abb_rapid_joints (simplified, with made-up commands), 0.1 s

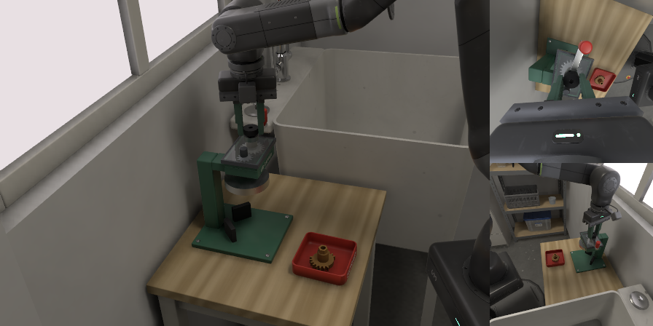R joints 23 31 71 0 78 72, 516 -260 249, 0 0 -100, -100 7 0, 30. Torso joints 344. Camera 544 699 761, -1 -85 -53, -100 5 -7
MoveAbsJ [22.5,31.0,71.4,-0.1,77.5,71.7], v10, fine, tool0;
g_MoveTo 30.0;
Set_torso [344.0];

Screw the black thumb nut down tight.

MoveAbsJ [22.6,31.1,71.4,-0.1,77.6,96.2], v10, fine, tool0;
g_MoveTo 0.1;
